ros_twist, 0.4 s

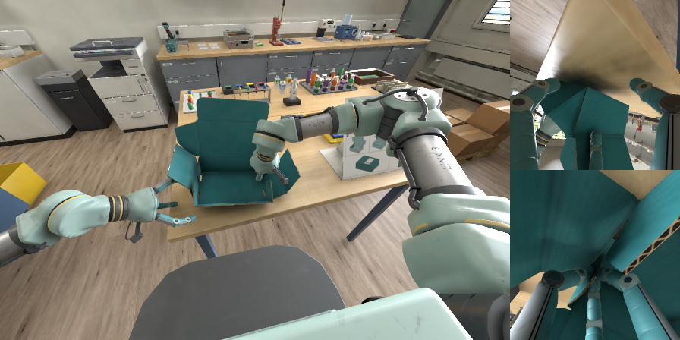R 523 -124 47, 35 -1 -94, 5 100 0, 0, tips 0 -11 146, 4 3 145, -6 2 145. L 438 146 63, 39 -70 -60, 35 72 -60, 109, tips 0 62 147, 54 -31 147, -56 -30 146. Base. Head -11 46. Camera 103 -14 511, 68 -14 -72, -19 -98 0

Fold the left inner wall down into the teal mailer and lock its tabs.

right_twist: {linear: {x: 0.000, y: 0.000, z: 0.000}, angular: {x: 0.00, y: 0.00, z: 0.00}}
right_gripper: {position: 0.019}
right_thumb: {thumb_x: 0.000, thumb_y: 0.000, thumb_z: 0.000}
right_index: {index_x: 0.000, index_y: 0.000, index_z: 0.000}
right_middle: {middle_x: 0.000, middle_y: 0.000, middle_z: 0.000}
left_twist: {linear: {x: 0.003, y: 0.038, z: 0.000}, angular: {x: 0.06, y: 0.09, z: -0.17}}
left_gripper: {position: 0.111}
left_thumb: {thumb_x: 0.000, thumb_y: 0.000, thumb_z: 0.000}
left_index: {index_x: 0.000, index_y: 0.000, index_z: 0.000}
left_middle: {middle_x: 0.006, middle_y: -0.004, middle_z: 0.000}
cmd_vel: {linear: {x: 0.000, y: 0.000}, angular: {z: 0.000}}
head: {pan: 0.00, tilt: 0.00}
